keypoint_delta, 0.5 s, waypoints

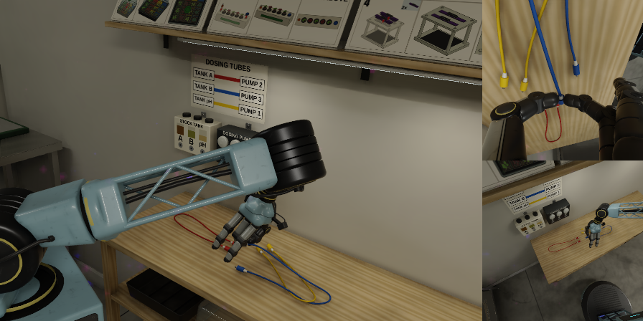R 49 744 1167, -29 96 5, -71 -18 -69, 6, tips 0 -19 159, 30 100 175, 0 11 161, -30 98 175. Base. Camera 1632, 2 37 93, 100 -5 0

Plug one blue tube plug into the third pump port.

R427458542597502459599514477t500517489i500495502m500475483r500497501 B500500500
